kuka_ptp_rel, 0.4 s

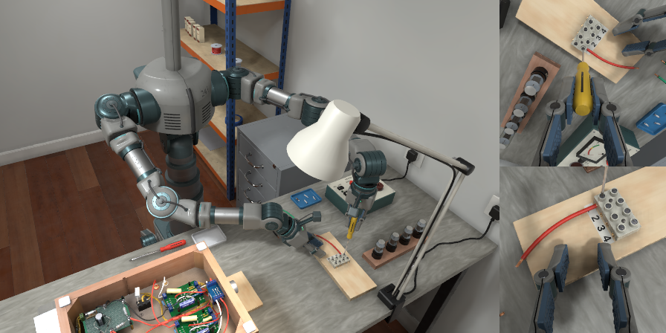R joints 65 -1 -69 61 -122 44 -7, 623 194 35, 37 65 -67, 87 -49 0, 32. L joints 96 23 -83 44 -95 94 -42, 681 253 170, 1 -1 -100, -89 -45 0, 16. Torso joints 272. Base. Camera 1165 -450 981, -66 44 -61, 54 84 3

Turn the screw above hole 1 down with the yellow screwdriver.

R: PTP_REL {A1 0.31, A2 0.55, A3 0.05, A4 1.58, A5 -0.52, A6 0.77, A7 1.20}
L: PTP_REL {A1 1.74, A2 0.20, A3 0.41, A4 0.63, A5 0.48, A6 1.60, A7 0.59}
L: GRIP(0.0)
